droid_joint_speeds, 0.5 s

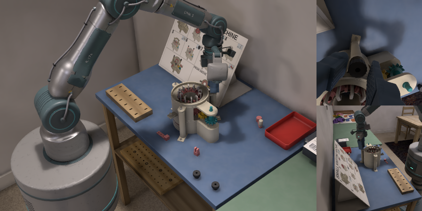R joints 11 34 92 -11 58 -150, 583 -150 164, -10 -15 -98, -56 -81 18, 33. Torso joints 145. Base. Camera -309 -1098 1160, 43 64 -63, 79 -61 -8

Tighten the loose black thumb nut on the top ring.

[-0.01, -0.02, 0.04, -0.02, -0.07, -0.32, 0.82, 0.000, 0.000, 0.000, 0.000]
